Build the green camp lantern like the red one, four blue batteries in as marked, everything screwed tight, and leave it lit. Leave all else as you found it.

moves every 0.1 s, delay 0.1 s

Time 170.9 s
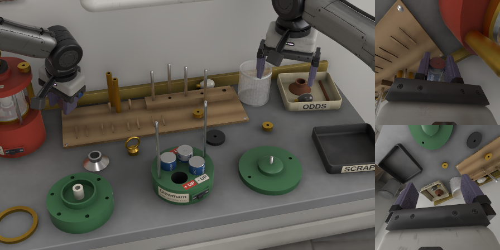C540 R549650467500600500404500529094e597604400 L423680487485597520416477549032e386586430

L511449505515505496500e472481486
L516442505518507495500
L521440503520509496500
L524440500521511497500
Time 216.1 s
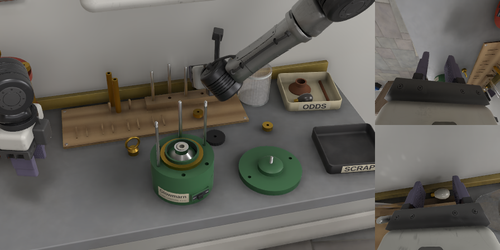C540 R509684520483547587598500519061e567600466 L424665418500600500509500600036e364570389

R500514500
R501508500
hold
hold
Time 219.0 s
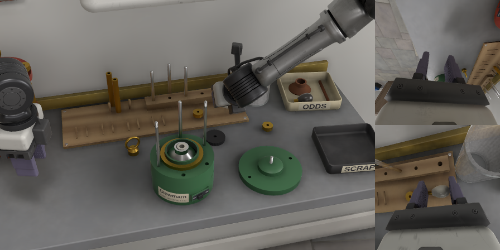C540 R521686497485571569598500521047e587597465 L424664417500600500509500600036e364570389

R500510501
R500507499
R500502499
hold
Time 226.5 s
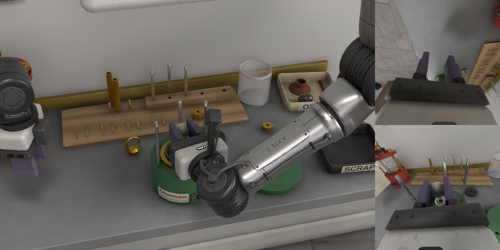C540 R494659437460502592592500540026e576613420 L424664418500600500509500600036e364570389

hold
R500503500
R499507500
R499509500
R500508500
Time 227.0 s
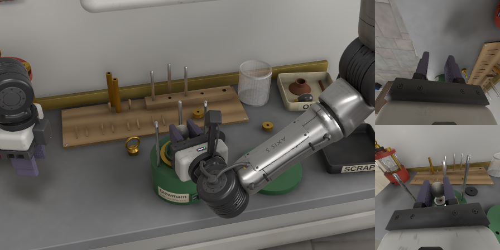C540 R493660437460502591592500540026e575613419 L424665418500600500509500600036e364570389

R500505500
hold
hold
hold
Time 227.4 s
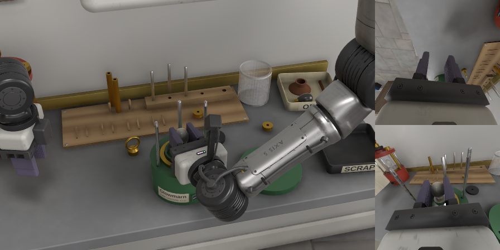C540 R494662437460501592592501540026e574613419 L424665418500600500509500600036e364570389

R500500500500500500500
hold
hold
hold
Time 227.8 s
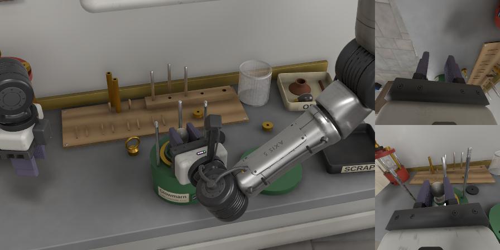C540 R494662437460501592592501540026e574613419 L424665417500600500509500600036e364570389

R499500500500500500509
hold
hold
hold
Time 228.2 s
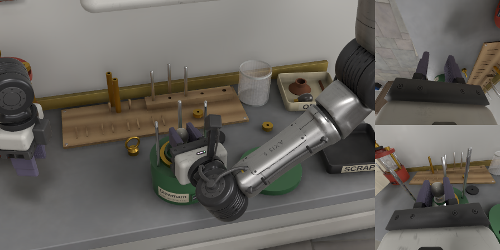C540 R494662437460501592592501540026e574613419 L424664417500600500509500600036e364570389

hold
hold
hold
hold
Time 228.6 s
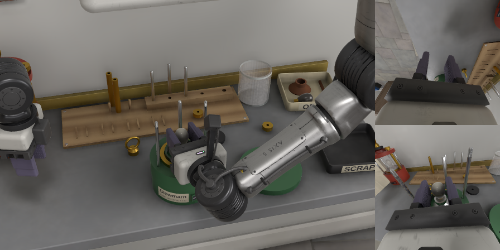C540 R493662437460501592592501540035e574613419 L424664417500600500509500600036e364570389

hold
hold
hold
hold
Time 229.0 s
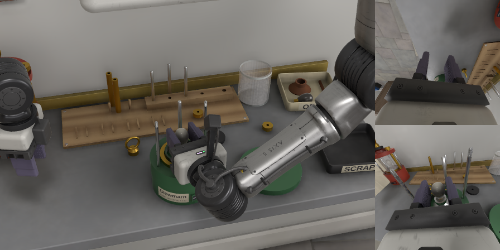C540 R493662437460501592592501540035e574613419 L424664418500600500509500600036e364570389

hold
hold
hold
hold
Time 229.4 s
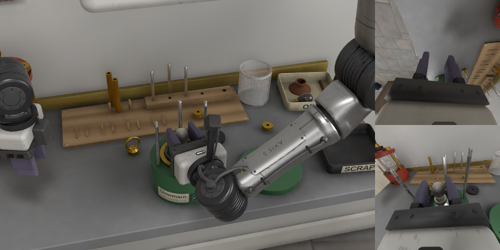C540 R493662437460501592592501540035e574613419 L424664417500600500509500600036e364570389

hold
R507501485500500499500 L504494512500491500500
R516502474498500499540 L511489524500480500500
R534503480490500501540 L523486531500469500500
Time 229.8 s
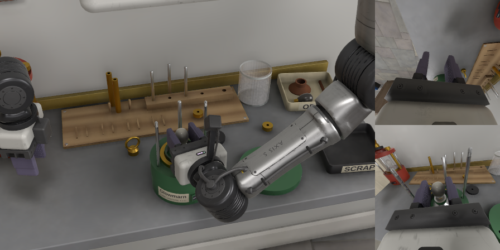C540 R495662433460502592592500540035e576613416 L425663421500600500500500600036e364572391

R548502498482501503540 L532486532500461500500
R554502521476503504540e559480520 L538487530500456500500
R549503536472504505540e557475530 L538489524500455500500
R541503547469506505538e552472535 L536490519500456500500
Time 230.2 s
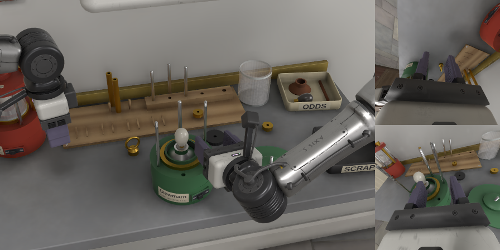C540 R514663435462526589592516535061e598605422 L439657433500600500445500584036e374584394

R537502551467508505500e546470535 L536491516500456500500
R533501552467510504500e538469536 L537493513500456500500
R529501552467512503500e529470537 L537493512500456500500
R524501551468514501500e520472539 L537493509500457500500
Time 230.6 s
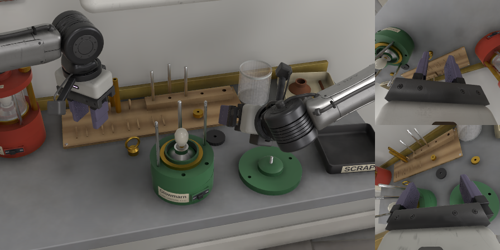C540 R530664457469563572593534511094e615592438 L454653440500600500406500533036e390598393

R520500551469515500500 L536494507500457500500
R517499551470516499500 L536494504500458500500
R515498551471516497500 L537494503500459500500
R511498553472516496500 L540494500500459500500
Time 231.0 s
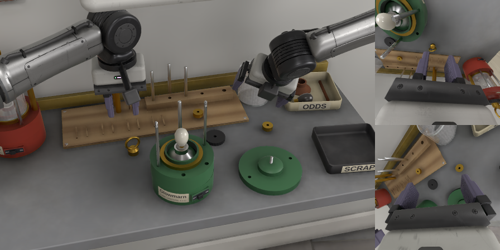C540 R538663479481588543592531475094e618583455 L470651442500600500404500472036e411609388

R509498556473517494500 L543494497500457501500e559515484
R503502557475517493500 L545498489500457501500e559510478
R498507555478515493500 L544504482501458500500e557504469
R495516538485511495500 L531514481500468500500
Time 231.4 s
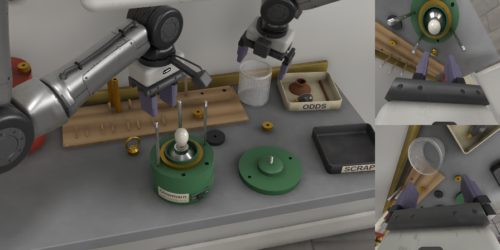C540 R541664503496599510584509446094e607579472 L488649439500600500439500421036e436613378

R497524516492506498500 L514522489500482500500
R499522502497502499500 L502519497500493500500
L500509499
hold
